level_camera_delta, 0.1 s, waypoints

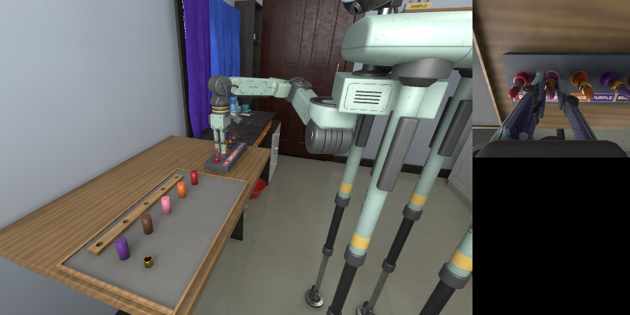R -56 353 826, 1 100 -1, 33 1 95, 16. Base. Camera 419, 0 43 90, 100 -1 0

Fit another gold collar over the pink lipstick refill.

R500500500501500501517 B500500500
